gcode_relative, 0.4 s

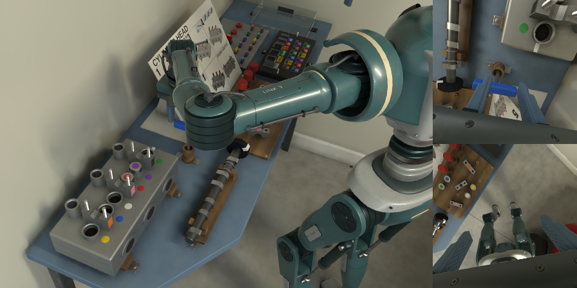R 342 -86 416, 0 0 -100, 0 -100 0, 110. L 337 463 169, 0 0 -100, 77 64 0, 41. Base. Camera -415 815 942, 59 -37 -72, -47 -88 7

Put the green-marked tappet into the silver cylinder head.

T2 G91 G1 X38.8 Y-85.5 Z-20.0
